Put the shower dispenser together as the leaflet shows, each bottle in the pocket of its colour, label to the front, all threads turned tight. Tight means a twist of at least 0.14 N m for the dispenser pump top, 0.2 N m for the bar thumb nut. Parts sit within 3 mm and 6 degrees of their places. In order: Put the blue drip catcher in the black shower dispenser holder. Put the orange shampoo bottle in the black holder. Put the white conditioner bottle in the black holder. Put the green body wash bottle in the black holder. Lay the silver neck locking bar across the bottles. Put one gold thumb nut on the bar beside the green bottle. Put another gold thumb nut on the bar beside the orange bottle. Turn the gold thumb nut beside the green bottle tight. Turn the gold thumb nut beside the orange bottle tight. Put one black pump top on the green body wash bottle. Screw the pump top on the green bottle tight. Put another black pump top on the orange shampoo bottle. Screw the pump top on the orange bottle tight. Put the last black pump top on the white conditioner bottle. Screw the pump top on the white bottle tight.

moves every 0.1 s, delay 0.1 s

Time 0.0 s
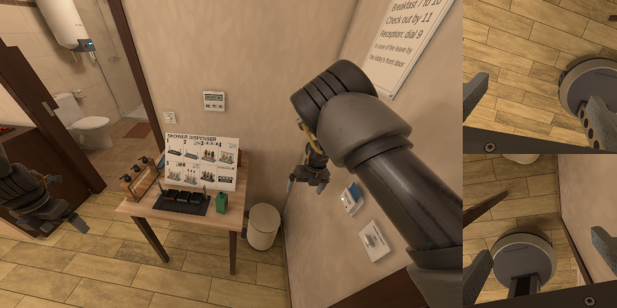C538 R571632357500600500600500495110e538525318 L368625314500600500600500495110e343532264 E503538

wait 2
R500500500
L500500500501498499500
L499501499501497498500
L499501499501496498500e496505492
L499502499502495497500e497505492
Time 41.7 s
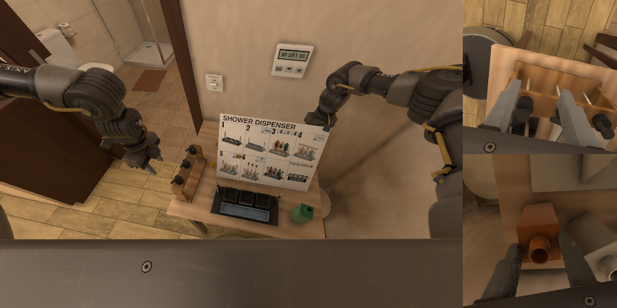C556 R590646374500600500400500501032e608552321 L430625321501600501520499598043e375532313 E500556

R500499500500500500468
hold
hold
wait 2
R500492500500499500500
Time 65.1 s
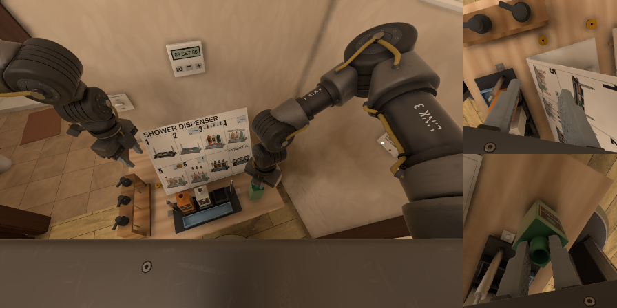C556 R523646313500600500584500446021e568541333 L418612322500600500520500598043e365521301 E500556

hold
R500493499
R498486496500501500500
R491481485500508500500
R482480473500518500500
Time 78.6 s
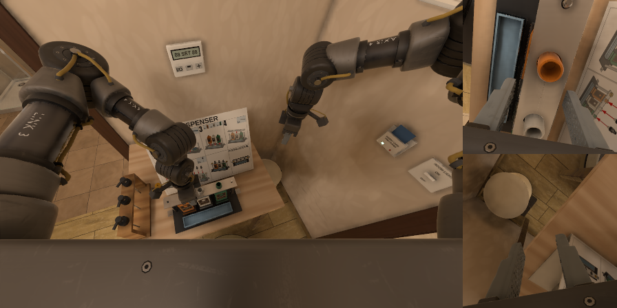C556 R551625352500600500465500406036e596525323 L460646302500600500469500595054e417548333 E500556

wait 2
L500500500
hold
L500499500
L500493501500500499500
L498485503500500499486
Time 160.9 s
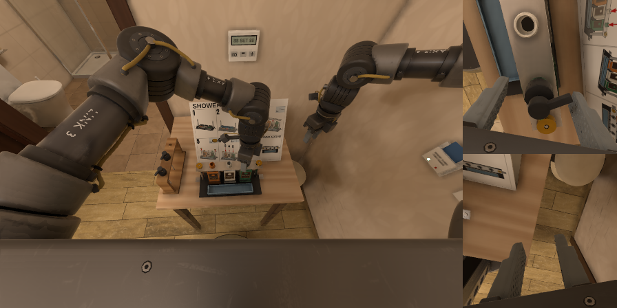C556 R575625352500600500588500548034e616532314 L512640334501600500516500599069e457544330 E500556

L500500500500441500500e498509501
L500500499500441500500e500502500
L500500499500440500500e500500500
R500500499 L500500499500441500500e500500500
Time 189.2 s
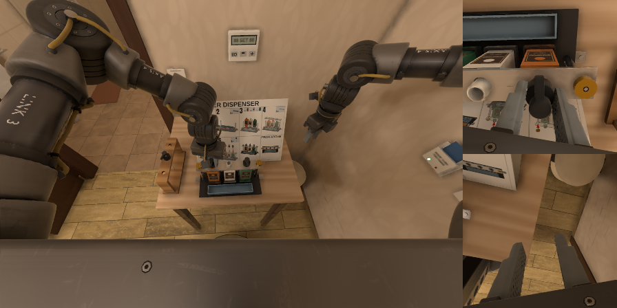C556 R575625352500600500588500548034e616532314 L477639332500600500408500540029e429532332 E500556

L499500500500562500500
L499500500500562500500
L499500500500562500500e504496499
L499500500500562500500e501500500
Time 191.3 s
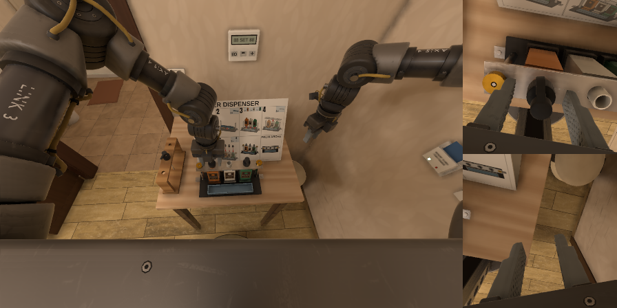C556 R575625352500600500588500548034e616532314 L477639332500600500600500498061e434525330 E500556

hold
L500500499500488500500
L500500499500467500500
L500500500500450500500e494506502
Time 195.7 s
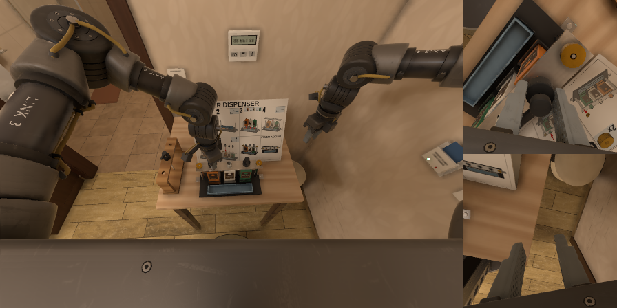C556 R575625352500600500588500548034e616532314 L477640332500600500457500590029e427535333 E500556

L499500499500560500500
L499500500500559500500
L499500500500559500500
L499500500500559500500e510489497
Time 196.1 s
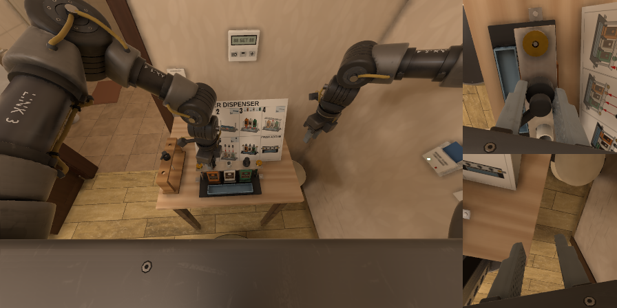C556 R575625352500600500588500548034e616532314 L477640332501600500536499593029e429531332 E500556

L499500500500560501500
L499500500500560501500
L499500500500559501500
L499500500500547501500
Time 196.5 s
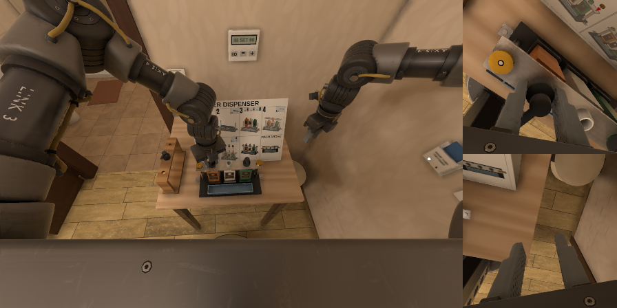C556 R575625352500600500588500548034e616532314 L477639332501600500595499530029e433526331 E500556

L499500500500526501500
hold
hold
hold
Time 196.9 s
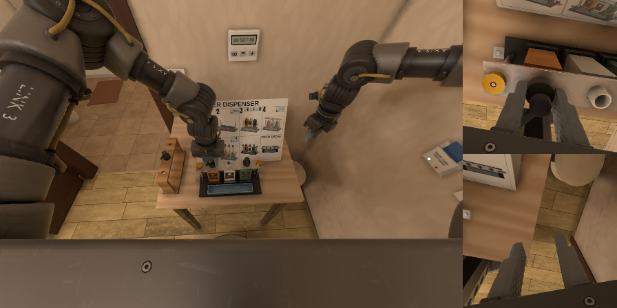C556 R575625352500600500588500548034e616532314 L477639332501600500600499498029e434525330 E500556

L499500500500500501540
hold
hold
hold
hold
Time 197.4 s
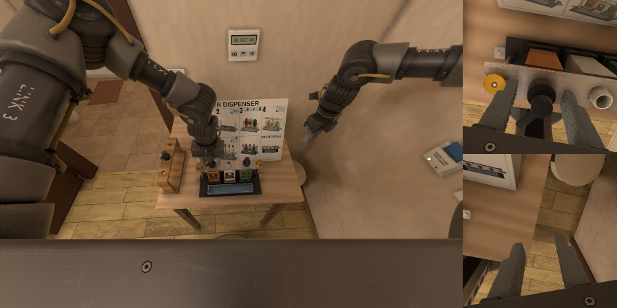C556 R575625352500600500588500548034e616532314 L477640332500600500600500498063e434525330 E500556

hold
L501500500500488500500
L500500500500466500500
L500500499500447500500e494506502
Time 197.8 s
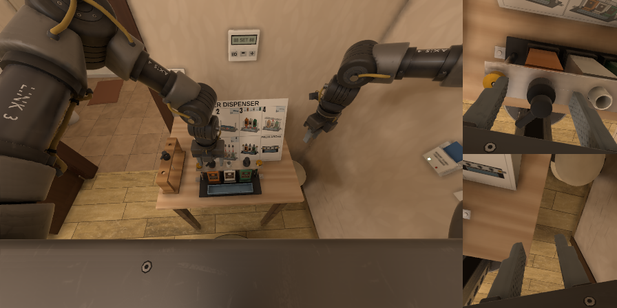C556 R575625352500600500588500548034e616532314 L477640332500600500600500502069e434525330 E500556

L499500499500439500500
L500499500500438500500
L500500500500438499500
L500500500500438499500
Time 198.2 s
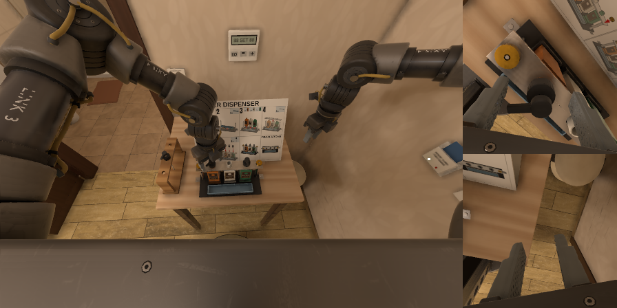C556 R575625352500600500588500548034e616532314 L477640332500600500571500570069e431528331 E500556

L499500500500438500500e493509502
L500500500500438501500
L501499500500439500500
L500500499500439500500
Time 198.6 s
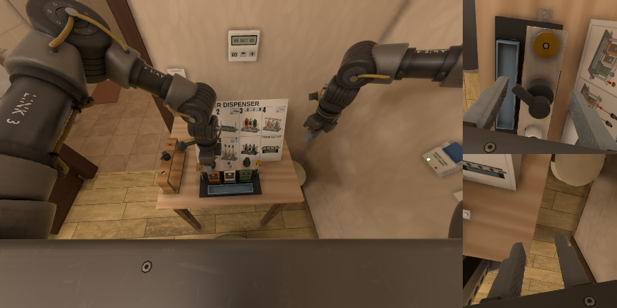C556 R575625352500600500588500548034e616532314 L477640332500600500495500600069e428533332 E500556

L499499500500438500500e494509501
L499500500500438500500
L500500500500438500500
L500500500500438500500e496509501
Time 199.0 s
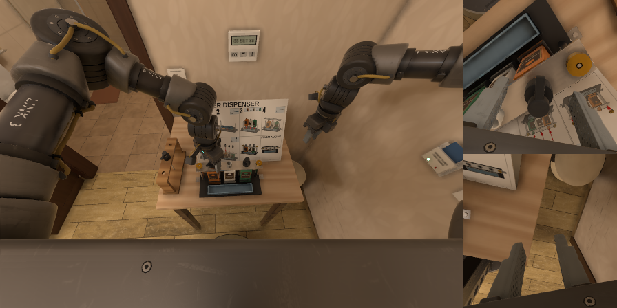C556 R575625352500600500588500548034e616532314 L477640332500600500417500555069e425538333 E500556

L500499500500438500500
L500499500500438501500
L500500499500438501500
L500500499500438500500e498509500
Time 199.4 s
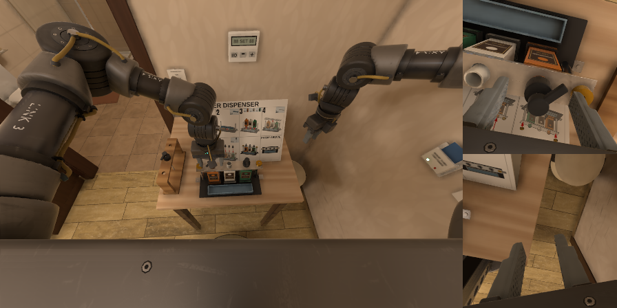C556 R575626352500600500588500548034e616533314 L477640332500600500403500475069e424542333 E500556

L500500500500438500500
L500499500500438500500
L500499500500438500500
L500500500500439500500e500499500
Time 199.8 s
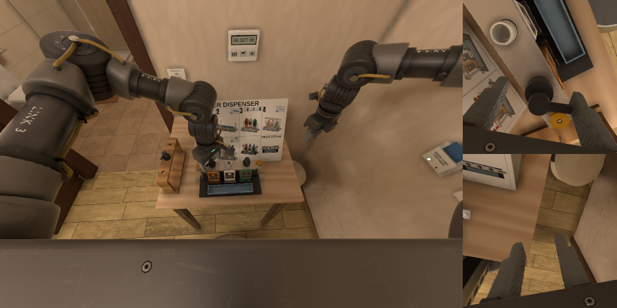C556 R575625352500600500588500548034e616532314 L477639332500600500453500412069e422545333 E500556

L500500500500438500500e502494500
L500500500500438500500
L500500499500438500500e498505500
L500500500500438500471e499504500
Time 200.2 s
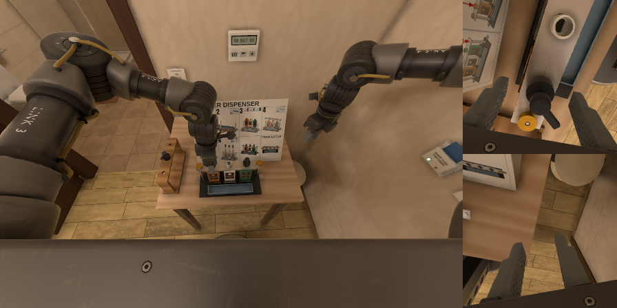C556 R575625352500600500588500548034e616532314 L477639332500600500534500406069e422545333 E500556

L500499500500438500500
L500499500500451500460e499503500
L500500499500473500460
L500500500500491500460
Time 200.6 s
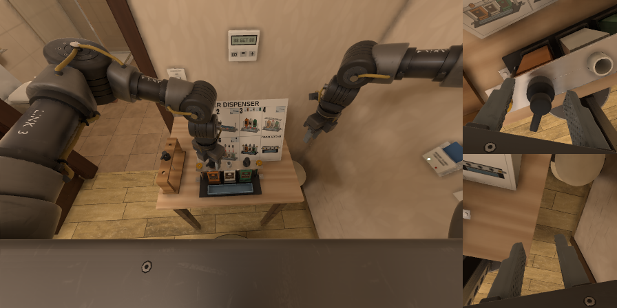C556 R575625352500600500588500548034e616532314 L477639332500600500586500449048e422546333 E500556

L500500500500499500466
hold
hold
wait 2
L500500499500523500500
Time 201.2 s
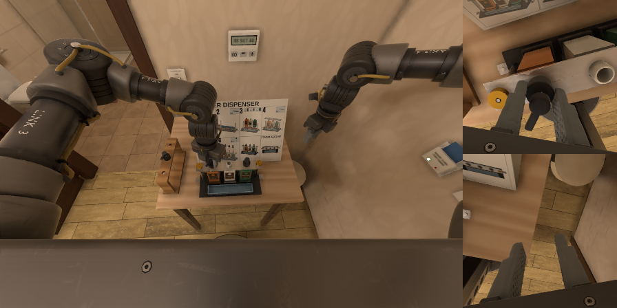C556 R575625352500600500588500548034e616532314 L477639332500600500590500456029e422546333 E500556

L500500499500545500500
L500501500500558500500e502492500
L500500500499559500500
L499500500499560500500e505489499
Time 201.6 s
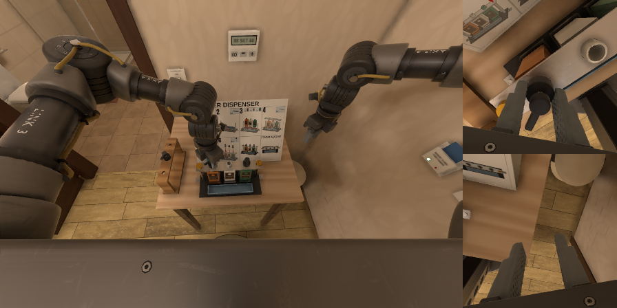C556 R575625352500600500588500548034e616532314 L477639332500600500551500414029e423544333 E500556

L499501500500560500500
L500500499500560500500
L500501499500560500500e505491500
L500501499500560501500
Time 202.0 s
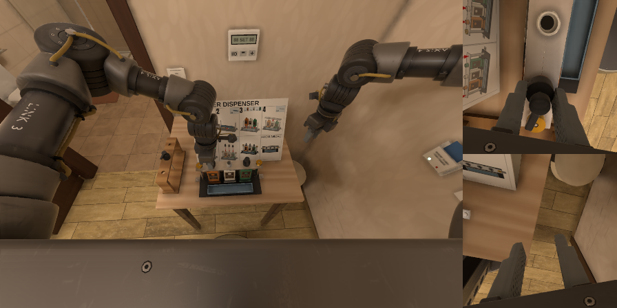C556 R575624352500600500588500548034e616532314 L477639332500600500473500404029e424539333 E500556

L499500500499560501500
L499500500499560501500e505490499
L499500500500560500500
L499500499500560500500
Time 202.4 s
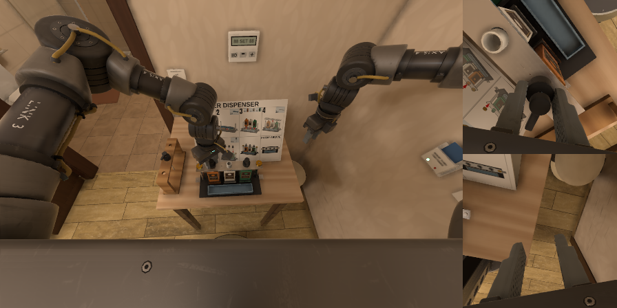C556 R575626352500600500588500548034e616533314 L477640332500600500417500444029e425538333 E500556

L499500499500560501500e507490499
L499501500500560501500
L499501500500561501500e509488498
L499500500500560501500
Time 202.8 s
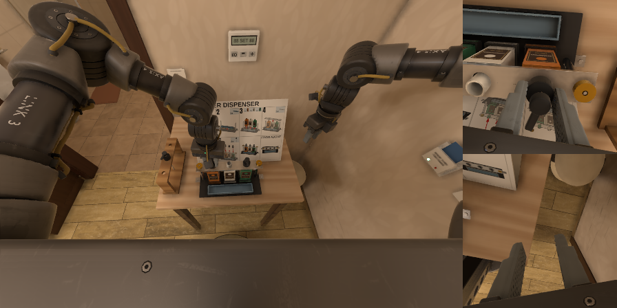C556 R575625352500600500588500548034e616532314 L477640332500600500402500521029e427534332 E500556

L499500500500560500500
L499501500500560500500e508490498
L500501500501560500500
L500501500501559500500e502499500
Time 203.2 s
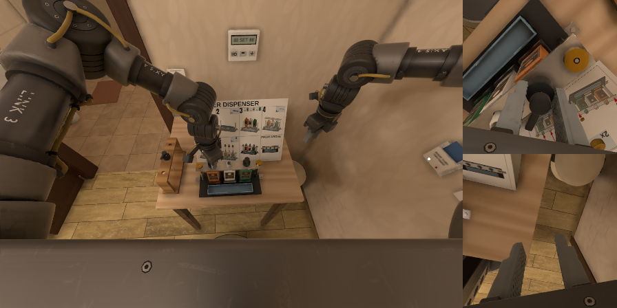C556 R575625352500600500588500548034e616532314 L477639332500600500457500590029e431528331 E500556

L500501500500560500500
L499501501500560500500e501500500
L499501500500560500500e497504501
L499501500500560500500
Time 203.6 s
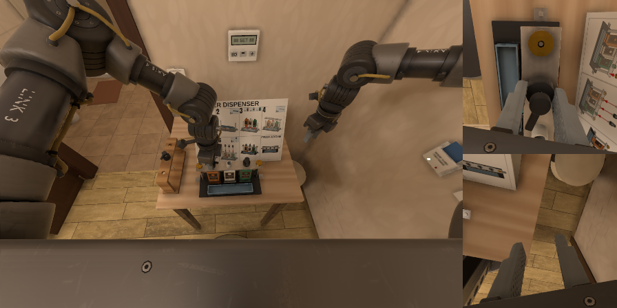C556 R575625352500600500588500548034e616532314 L477640332500600500535500594029e431529331 E500556

L500501500500559500500
L499501500500555500500
L500501500500551500500
L500501500500547500500
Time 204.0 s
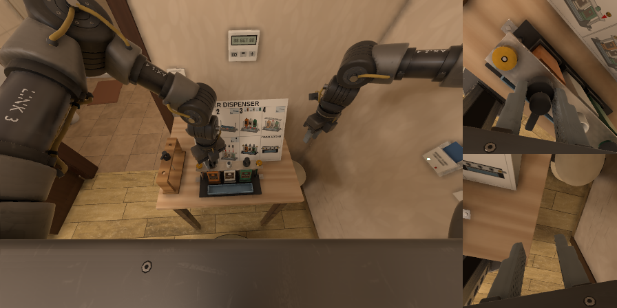C556 R575625352500600500588500548034e616532314 L477640332501600500590499543029e432527331 E500556

L500500500500544501500e509492498
L499500500500530500500
hold
hold
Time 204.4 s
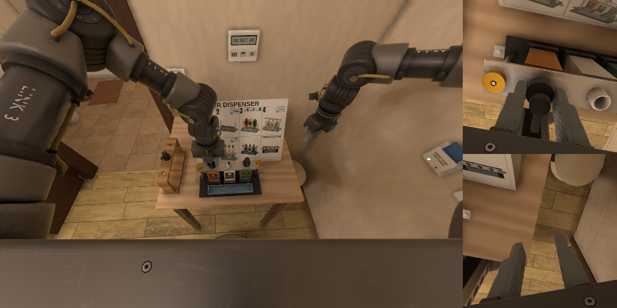C556 R575625352500600500588500548034e616532314 L477640332500600500600500496029e433526331 E500556

hold
L500500500500501500511
hold
hold
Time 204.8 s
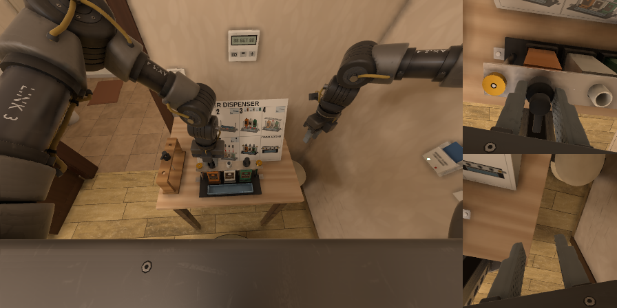C556 R575625352500600500588500548034e616532314 L477640332501600500600499495029e433526331 E500556

L500500500500500501500
hold
hold
L500492500
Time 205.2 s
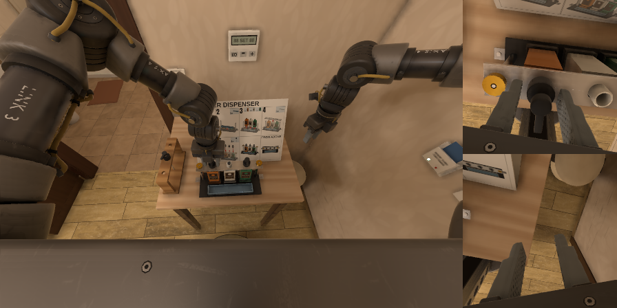C556 R575625352500600500588500548034e616532314 L477640332500600500600500494040e434526331 E500556

L499483500500499500500
L498472500500491500500
L495468500500482500500e489474491
L489473501500471499500e483480492
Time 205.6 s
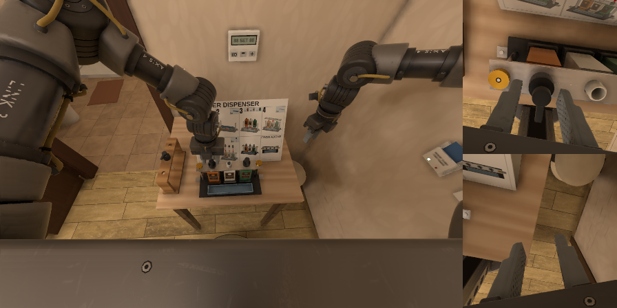C556 R575625352500600500588500548034e616532314 L477632332500600500600500502040e431518328 E500556

L483484503500462500500
L478492504500457500500
L476497505500456500500
L475499505500456500500
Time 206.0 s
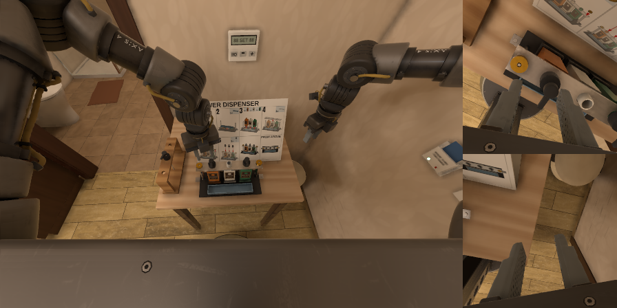C556 R575625352500600500588500548034e616532314 L471626333500600500590500543040e425516327 E500556

L476501504500455500500
L476501504500456500500
L476502504500456500500e469515499
L476502505500456500500e470514498
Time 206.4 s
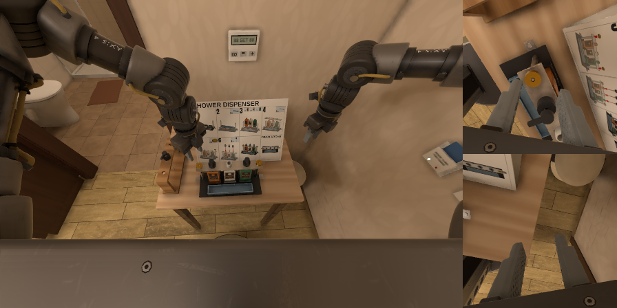C556 R575625352500600500588500548034e616532314 L462626335500600500550500587040e414518327 E500556

L476503505500456500500e473513497
L476503505500456500500e477507495
L476503504500456500500e478506494
L476503504500456500500
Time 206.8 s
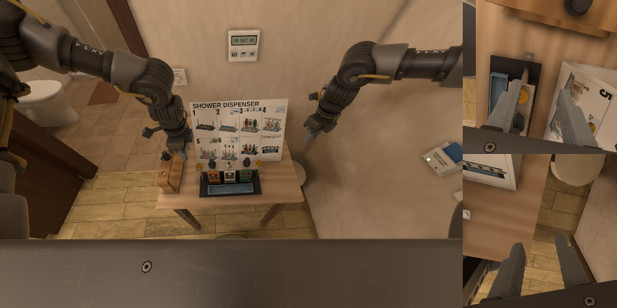C556 R575625352500600500588500548034e616532314 L453628337500600500492500600040e403523325 E500556

L476503505500456500500
L476503505500456500500
L476503505500456500500
L476503504500456500500e481505492
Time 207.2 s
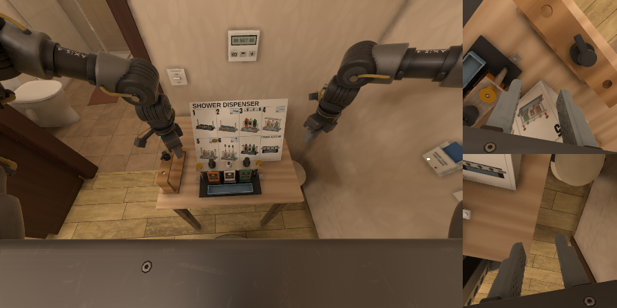C556 R575625352500600500588500548034e616532314 L442629339500600500432500573040e392527322 E500556

L476503504500456501500
L476503504500456501500
L477503504500458500500
L481502504500466500500
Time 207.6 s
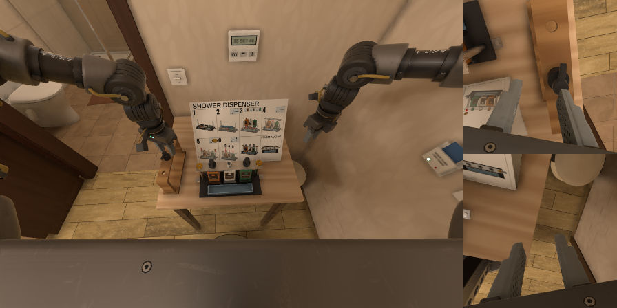C556 R575625352500600500588500548034e616532314 L432630341500600500403500522040e384529319 E500556

L486501503500475500500
L493500501500486500500
L498500500
hold
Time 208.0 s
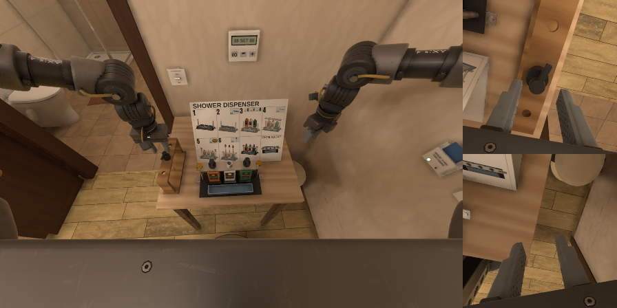C556 R575625352500600500588500548034e617532314 L428631342500600500400500492040e381531317 E500556

hold
hold
L502508501
L503516502500501500500
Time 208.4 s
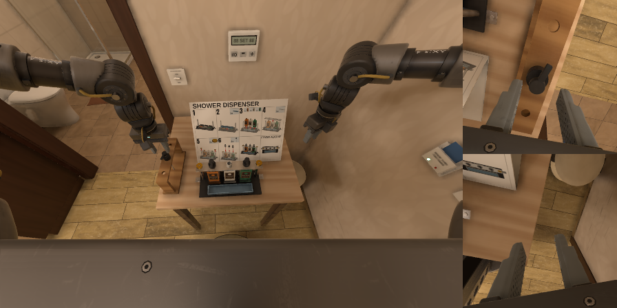C556 R575625352500600500588500548034e616532314 L428631342500600500400500492040e381531317 E500556

L503525502e509513508
L502528501e507516507
L500523500e502518504
L500514499e497516501
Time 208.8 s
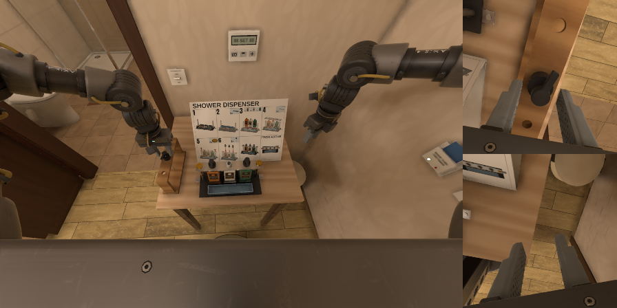C556 R575625352500600500588500548034e616532314 L429640343500600500400500493040e384537320 E500556

hold
hold
L500500500
L500500500500500500460
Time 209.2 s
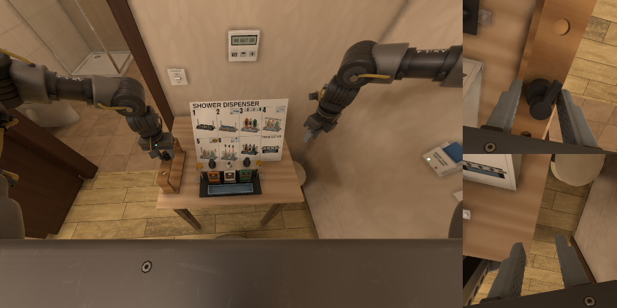C556 R575625352500600500588500548034e616532314 L429642343500600500400500493040e383539320 E500556

hold
hold
hold
hold
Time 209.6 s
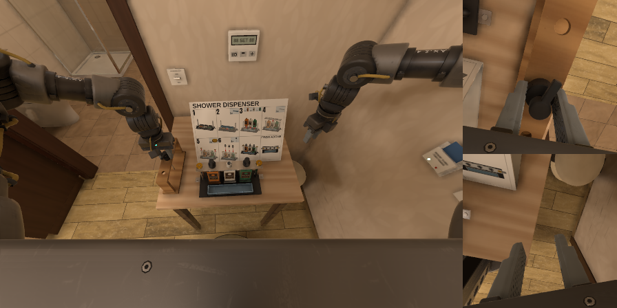C556 R575625352500600500588500548034e616532314 L429642343500600500400500493029e383539320 E500556

hold
L500493500
L500484500
L500468500
L500455499
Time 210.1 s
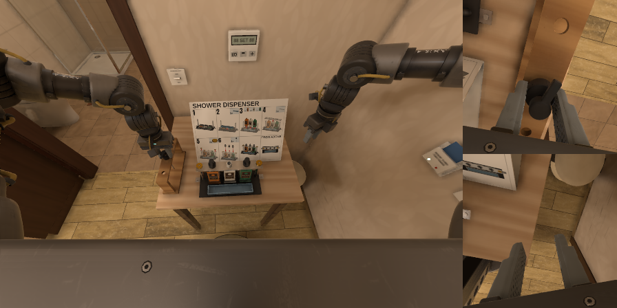C556 R575625352500600500588500548034e616532314 L429640343500600500400500493029e382538319 E500556

L500445500
L503444500e500462489
L515450504500498501500e511465496
L529461507500495501500e524472505
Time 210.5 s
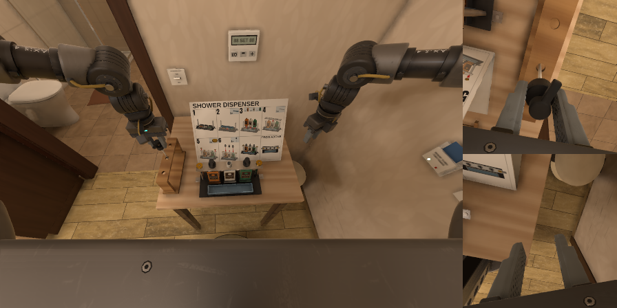C556 R575625352500600500588500548034e616532314 L430618343500600500400501493029e382522315 E500556

L544476509499494500500e537483515
L554488508499493500500
L558496505500493500500
L559499501500493500500
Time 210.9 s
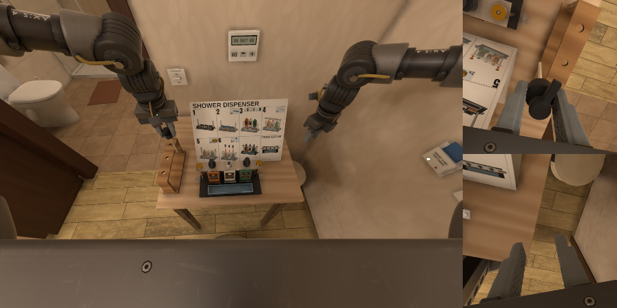C556 R575625352500600500588500548034e616532314 L447610346500600500401500484029e398517322 E500556

L559500497500494500500
L558500493500494500500
L557501487501493499500e548499509
L556501483501493499500e547499506
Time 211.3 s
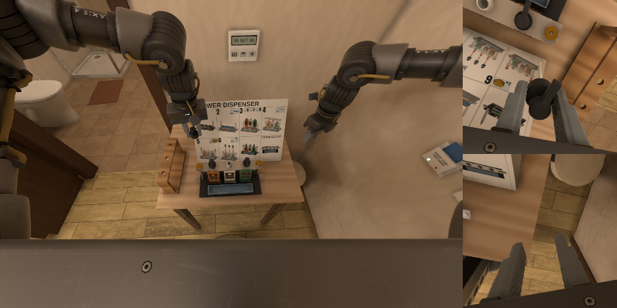C556 R575625352500600500588500548034e616532314 L467609345499600500403499477029e413518326 E500556

L554500480500493499500
L550500478500494500500
L538500480500495500500
L525500485500497500500
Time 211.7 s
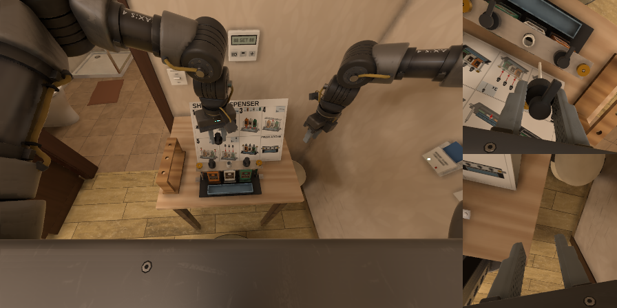C556 R575625352500600500588500548034e616532314 L488610337500600500405500468029e431518328 E500556

L512500492
L504500497
hold
hold
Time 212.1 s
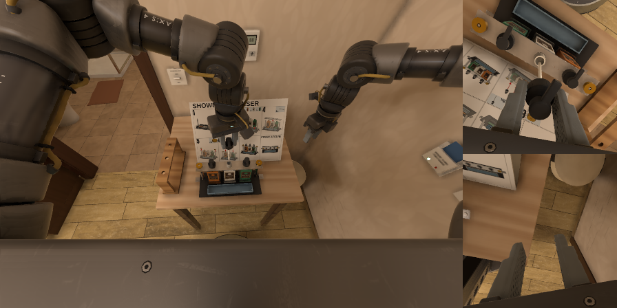C556 R575625352500600500588500548034e616532314 L495610333499600500406500465029e438519328 E500556

hold
L500509500
L500520500
L500535500
